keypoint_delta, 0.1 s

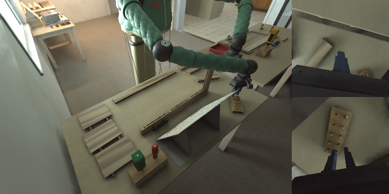R 554 702 723, -1 100 1, -97 0 -23, 22. L 597 661 974, 0 100 0, 59 0 -81, 0. Base. Camera 782, -5 69 72, 100 7 0

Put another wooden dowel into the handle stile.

R505506501501500499501501499 L500500500502500496497500504 B500500500
